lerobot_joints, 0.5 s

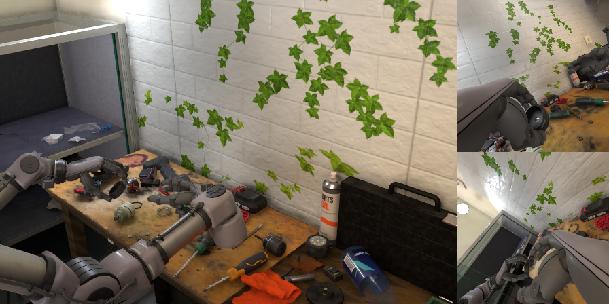R joints 39 4 64 88 -86 19, 597 -48 880, -49 87 -1, 87 48 -13, 64, tips 15 7 125, 24 87 125, 5 86 125, -11 40 66, -27 38 60. L joints 8 -2 110 34 -52 -17, 591 146 820, 47 -44 -76, -79 18 -59, 45, tips 15 -16 124, 23 -76 125, 5 -76 125, -12 -42 56, -28 -39 51. Torso joints 328. Base. Camera -5 -890 1462, 64 64 -43, 70 -71 -3
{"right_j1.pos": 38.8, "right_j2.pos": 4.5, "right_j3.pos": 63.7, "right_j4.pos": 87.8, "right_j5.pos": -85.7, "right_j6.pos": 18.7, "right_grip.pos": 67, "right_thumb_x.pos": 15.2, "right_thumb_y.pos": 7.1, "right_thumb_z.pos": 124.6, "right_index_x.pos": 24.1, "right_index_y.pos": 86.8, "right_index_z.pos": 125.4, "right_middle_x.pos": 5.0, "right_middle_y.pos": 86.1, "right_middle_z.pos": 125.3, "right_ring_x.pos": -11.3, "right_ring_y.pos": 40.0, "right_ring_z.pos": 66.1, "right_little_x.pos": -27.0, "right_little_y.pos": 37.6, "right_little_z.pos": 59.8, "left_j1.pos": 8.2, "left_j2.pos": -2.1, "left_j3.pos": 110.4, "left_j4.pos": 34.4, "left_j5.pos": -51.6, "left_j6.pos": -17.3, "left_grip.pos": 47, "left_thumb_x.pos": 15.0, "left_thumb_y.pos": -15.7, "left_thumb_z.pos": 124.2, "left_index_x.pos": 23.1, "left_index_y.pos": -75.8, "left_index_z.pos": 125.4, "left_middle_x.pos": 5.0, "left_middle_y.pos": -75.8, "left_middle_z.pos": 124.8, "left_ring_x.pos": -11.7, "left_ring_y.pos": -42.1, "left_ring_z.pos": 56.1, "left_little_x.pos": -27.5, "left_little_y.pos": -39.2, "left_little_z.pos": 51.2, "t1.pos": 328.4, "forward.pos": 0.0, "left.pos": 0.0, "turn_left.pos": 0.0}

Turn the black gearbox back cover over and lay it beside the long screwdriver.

{"right_j1.pos": 38.8, "right_j2.pos": 4.4, "right_j3.pos": 63.7, "right_j4.pos": 87.8, "right_j5.pos": -85.7, "right_j6.pos": 18.7, "right_grip.pos": 67, "right_thumb_x.pos": 15.3, "right_thumb_y.pos": 6.9, "right_thumb_z.pos": 124.6, "right_index_x.pos": 24.1, "right_index_y.pos": 86.6, "right_index_z.pos": 124.7, "right_middle_x.pos": 5.0, "right_middle_y.pos": 86.6, "right_middle_z.pos": 125.3, "right_ring_x.pos": -11.3, "right_ring_y.pos": 39.9, "right_ring_z.pos": 66.4, "right_little_x.pos": -27.0, "right_little_y.pos": 37.6, "right_little_z.pos": 59.6, "left_j1.pos": 5.7, "left_j2.pos": 0.1, "left_j3.pos": 107.4, "left_j4.pos": 70.1, "left_j5.pos": -40.5, "left_j6.pos": -43.7, "left_grip.pos": 31, "left_thumb_x.pos": 16.8, "left_thumb_y.pos": -41.6, "left_thumb_z.pos": 118.2, "left_index_x.pos": 22.1, "left_index_y.pos": -62.0, "left_index_z.pos": 122.5, "left_middle_x.pos": 5.0, "left_middle_y.pos": -62.0, "left_middle_z.pos": 120.9, "left_ring_x.pos": -11.5, "left_ring_y.pos": -41.3, "left_ring_z.pos": 56.6, "left_little_x.pos": -27.3, "left_little_y.pos": -39.3, "left_little_z.pos": 51.1, "t1.pos": 328.4, "forward.pos": 0.3, "left.pos": 0.2, "turn_left.pos": 0.0}
